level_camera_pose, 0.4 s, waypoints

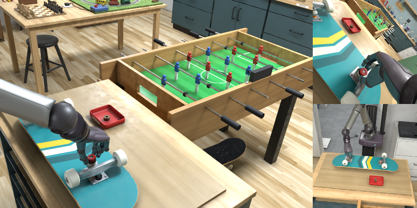R -161 664 765, -1 100 -1, 52 1 85, 31, tips 15 24 124, 24 70 126, 7 70 126, -10 40 66, -21 40 59. Camera 774, 3 52 85, 100 -6 0
R460666441499600499552501585031t500500500i500500500m500500500r500500500l500500500

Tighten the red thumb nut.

R460666441500600500453500588031i499501499m500500499
